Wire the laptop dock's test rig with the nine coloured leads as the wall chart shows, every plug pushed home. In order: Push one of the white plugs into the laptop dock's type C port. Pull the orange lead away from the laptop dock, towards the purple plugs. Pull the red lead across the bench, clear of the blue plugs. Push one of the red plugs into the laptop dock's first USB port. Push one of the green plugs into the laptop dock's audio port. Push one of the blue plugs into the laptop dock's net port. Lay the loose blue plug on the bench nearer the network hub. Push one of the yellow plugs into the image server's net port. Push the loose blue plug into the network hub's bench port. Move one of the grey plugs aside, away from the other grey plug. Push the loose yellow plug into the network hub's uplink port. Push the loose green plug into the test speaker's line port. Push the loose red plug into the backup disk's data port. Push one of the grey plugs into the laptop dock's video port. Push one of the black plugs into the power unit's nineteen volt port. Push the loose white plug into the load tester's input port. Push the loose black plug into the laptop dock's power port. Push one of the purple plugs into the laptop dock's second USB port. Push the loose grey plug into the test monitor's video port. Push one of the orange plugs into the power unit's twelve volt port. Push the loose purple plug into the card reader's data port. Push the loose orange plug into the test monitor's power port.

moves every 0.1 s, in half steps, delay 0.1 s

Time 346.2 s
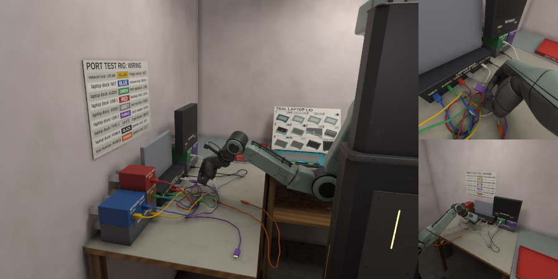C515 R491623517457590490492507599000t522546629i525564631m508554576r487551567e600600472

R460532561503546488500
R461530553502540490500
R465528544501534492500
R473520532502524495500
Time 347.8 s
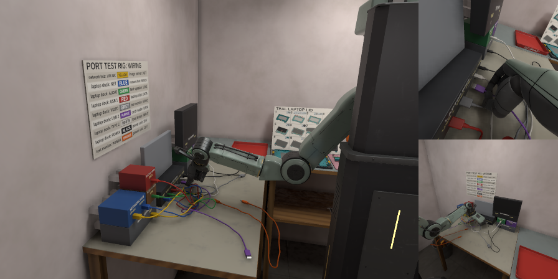C515 R481632532465594505528506596000t522546629i525564631m508554576r487551567e579589477

R502500501489494495500
R499498502485492495500
R498500504485492495500
R495500502489494495500
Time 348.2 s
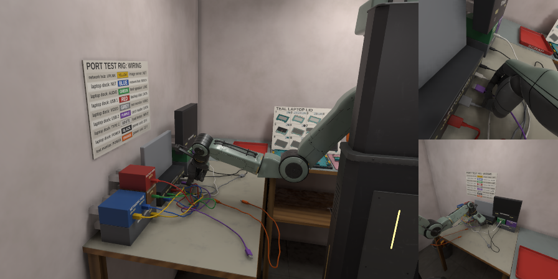C515 R481632532468595494523514596000t522546629i525564631m508554576r487551567e578587480

R493500501
R490498502498498499500
R488500503
R488500503
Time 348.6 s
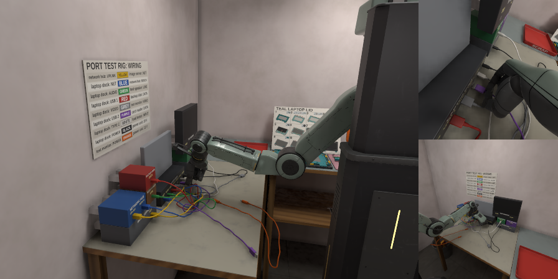C515 R478632532469595491522516596000t522546629i525564631m508554576r487551567e575585481

R488500503
hold
Rt501506497i501494497
R496498500t501507496i501493496
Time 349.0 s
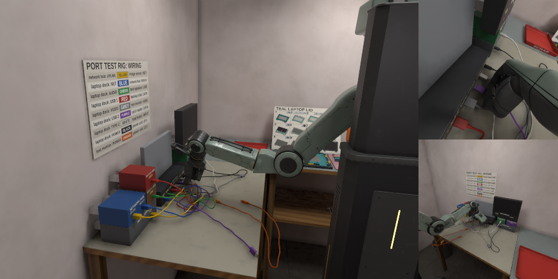C515 R478632532470595491522516596000t521546629i525564631m508554576r487551567e574584482

Rt502508496i502492495
Rt502509495i502491494
Rt502510495i502490494
hold
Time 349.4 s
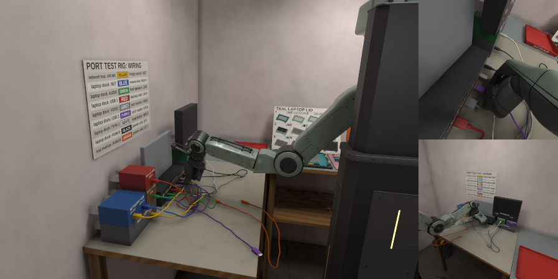C515 R478632532469595491522516596000t521546629i525564632m508554576r487551567e574584482

R496498500500500504500
R497498501500500509500
R498498499501500512500
R498498499501500512500
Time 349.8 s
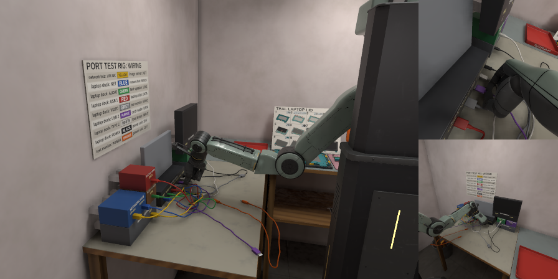C515 R478632532465593492521517596000t521547629i525564632m508554576r487551567e577586481

R498498499502500510500
R498500499501500507500
hold
hold
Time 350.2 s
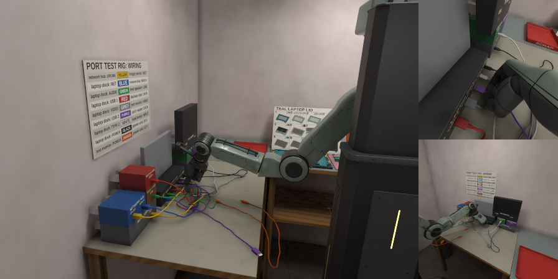C515 R477632532460591492521517596000t521547629i525564632m508554576r487551567e579588480

R491496500497500501500t503513493i503487492
R484494502495500502500t504520488i504481487m500500501r500500501
R479494502t505524485i505477484
R479496502i506477483
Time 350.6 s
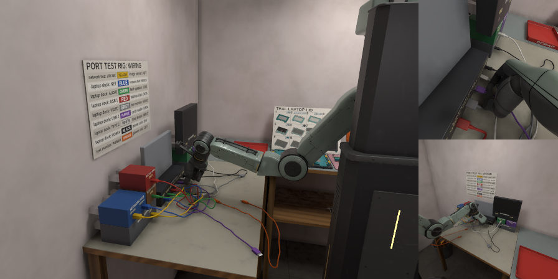C515 R476631533460591490521520596000t520547629i525565632m508554576r487551568e578587481

R479496502499498502500t506524484r500500499
R485498500i506476482m500500499
hold
hold
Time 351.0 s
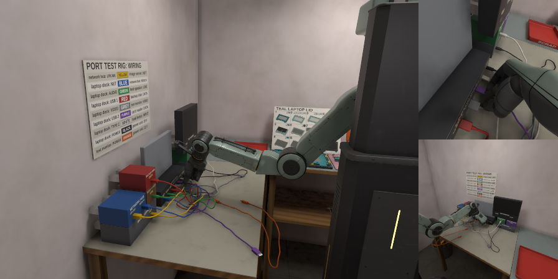C515 R475631533459591490521520596000t520547629i525565632m508554576r487551567e577586482

R494498499
R500500500t505517489i504483488m500500502r500499503
R502500501500500500500t503503496i501498495m500499505r500498506
Rt502493500i499508498m500497510r500499509
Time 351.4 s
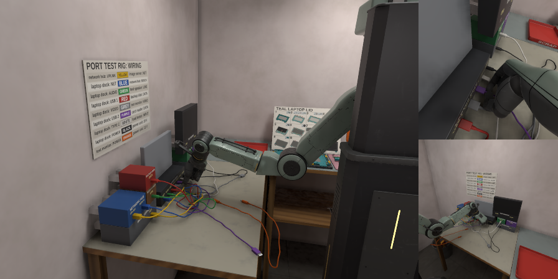C515 R476631533459591490521520596000t520547629i525565631m508554578r487550570e578587481

R506494501t502491500i499510499m500499510r500500508
R514488504500496500500t501491501i498510501m500500507r500499506
R535482515501488498500t500497500i499505501
R557472529502480496500i500501501m500500502
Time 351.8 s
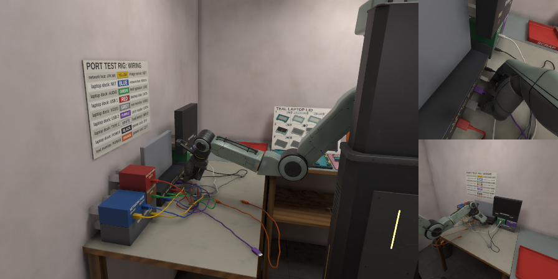C515 R479629534460591489517519597007t522538629i524575630m508552588r487549579e581589482

R574470541500472496500i500499500
R580472551500466496500
R583478554502462495500
R583484554504460495500
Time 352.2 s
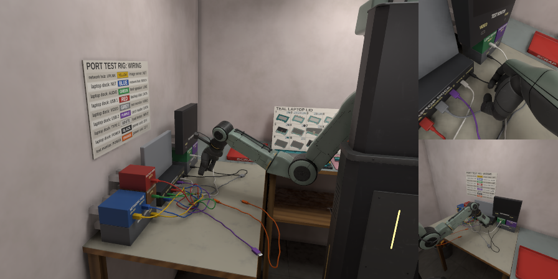C515 R497623544467592481494518598006t522539629i524575630m508552589r487548579e593594486

R584492552504460495500
R584496552506462496500
R587500551508462497500
R589504550508462497500
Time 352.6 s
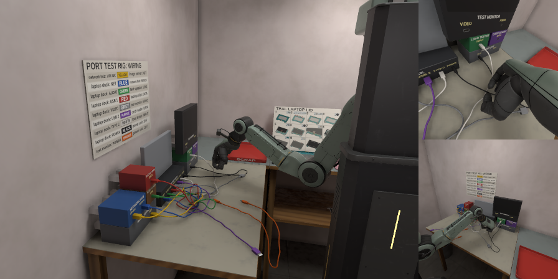C515 R516622555476594477465514593006t522539629i524575630m508552589r487548579e604598490

R591510547507466499500
R593516543507468499500
R594520539509470500500
R589524535506474501500
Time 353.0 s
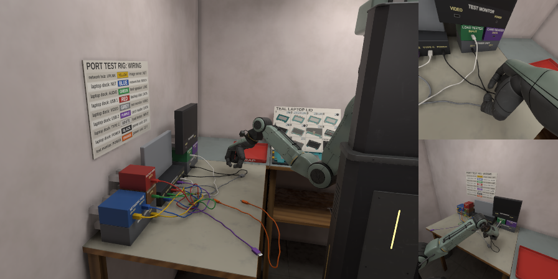C515 R540625566483596478441508580006t522539629i524575630m508552589r487548579e615600491

R566522525504482500500
R540518513503490499500
R517512505
R505506502
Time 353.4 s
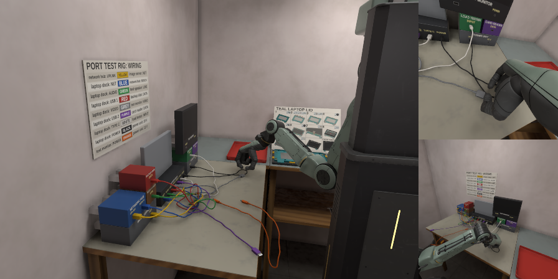C515 R547629569484596478435507576006t522539629i524575630m508552589r487548579e619601491

R500502500500500500500
hold
hold
R492502492
R485504485
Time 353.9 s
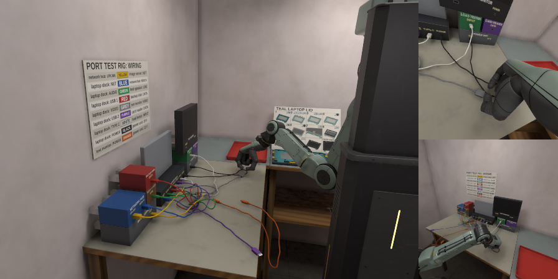C515 R547629568484596478435507576006t522539629i524575630m508552589r487548579e619601490

R477510477500502500500
R472516475
R474522475501502498500
R481522483
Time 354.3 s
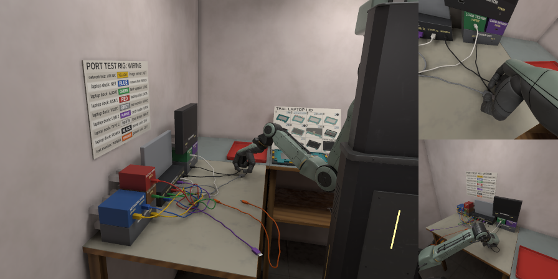C515 R541633563485596478436507577006t522539629i524575630m508552589r487548579e619602487

R490520489
R494518493
R497512497
R500506500
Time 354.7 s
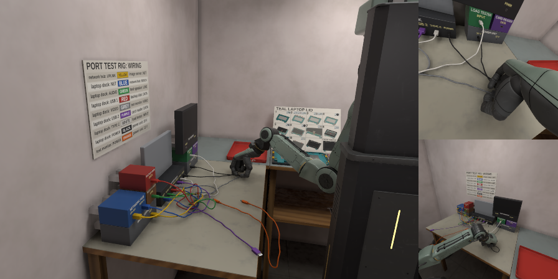C515 R540636561485596478436507577006t522539629i524575630m508552589r487548579e619602485

hold
hold
R500500500i500499500
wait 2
Rt500504500i500495500
hold
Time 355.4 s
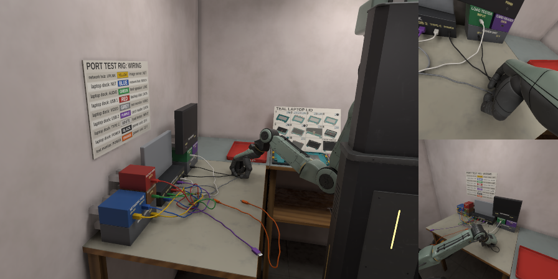C515 R540637562485596479436507577004t522540629i524573631m508552589r487548579e619602485

Rt500504500i500495500
Rt500503500i500495500
Rt500503500i501495500
Rt500503500i501494500
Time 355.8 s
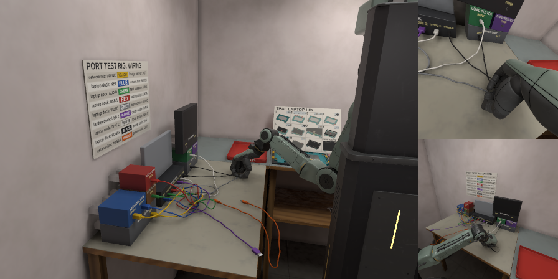C515 R540637562485596479436507577000t522545629i525567632m508552589r487548579e619602485

Rt500504500i501494499
Rt500504500i500494499
Rt500499500i501494498
Rt501502498i501496497
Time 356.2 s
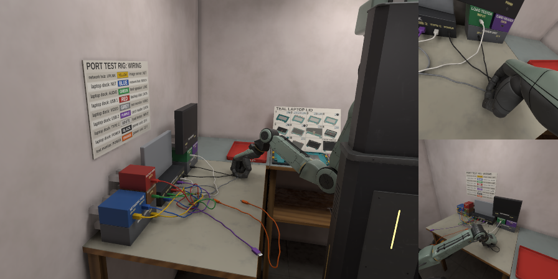C515 R540636562485596479436507577000t522545629i525564632m508552589r487548579e619602485

Rt501505497i501494496m500500498r500500498
R500498500m500500497r500500497
R500492500i501495498m500500496r500500497
R500488500m500500497r500501497
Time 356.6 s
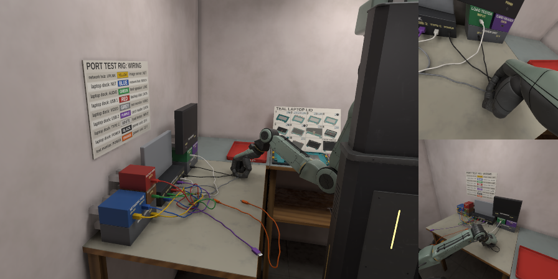C515 R540636562485596478436507577000t522546629i525563631m508552586r487548577e619602486

R500490500i501495497m500500497
Rm500500497r500501498
Rt501507497i501494496r500500498
Rm500501498r500500497
